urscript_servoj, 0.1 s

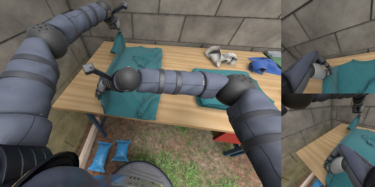R joints 85 -3 -87 102 -129 56 -81, 369 280 890, -28 54 -79, 88 47 0, 0, tips 17 37 125, 17 50 125, 7 45 63, -10 43 56, -22 42 51. L joints 103 29 -107 38 84 -43 49, 831 350 962, 33 -16 -93, -86 -46 -22, 0, tips 16 -39 125, 16 -52 126, 6 -45 63, -10 -43 56, -22 -42 51. Torso joints 541. Base. Head 15 50. Camera 125 20 1248, 62 17 -77, 26 -97 0
servoj([1.4793, -0.0512, -1.5133, 1.7832, -2.2582, 0.9782, -1.4091]) # right
rq_move(255) # right
set_thumb([0.017, 0.037, 0.125]) # right
set_index([0.017, 0.050, 0.125]) # right
set_middle([0.007, 0.045, 0.063]) # right
set_ring([-0.010, 0.043, 0.056]) # right
set_little([-0.022, 0.042, 0.051]) # right
servoj([1.7906, 0.5010, -1.8729, 0.6563, 1.4675, -0.7545, 0.8534]) # left
rq_move(255) # left
set_thumb([0.016, -0.039, 0.125]) # left
set_index([0.016, -0.052, 0.126]) # left
set_middle([0.006, -0.045, 0.063]) # left
set_ring([-0.010, -0.043, 0.056]) # left
set_little([-0.022, -0.042, 0.051]) # left
set_torso([0.541])
set_base([0.000, 0.000, 0.0000])
set_head([0.2633, 0.8734])

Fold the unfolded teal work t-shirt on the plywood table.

servoj([1.4920, -0.0211, -1.5024, 1.7984, -2.2054, 0.9615, -1.4536]) # right
set_thumb([0.019, 0.071, 0.108]) # right
set_index([0.023, 0.018, 0.107]) # right
set_ring([-0.010, 0.044, 0.055]) # right
set_little([-0.021, 0.041, 0.052]) # right
servoj([1.8147, 0.4755, -1.8669, 0.6673, 1.4496, -0.7662, 0.7753]) # left
set_thumb([0.020, -0.073, 0.108]) # left
set_index([0.024, -0.019, 0.107]) # left
set_middle([0.006, -0.044, 0.063]) # left
set_ring([-0.011, -0.042, 0.056]) # left
set_little([-0.021, -0.041, 0.052]) # left
set_base([0.000, 0.000, 0.0003])
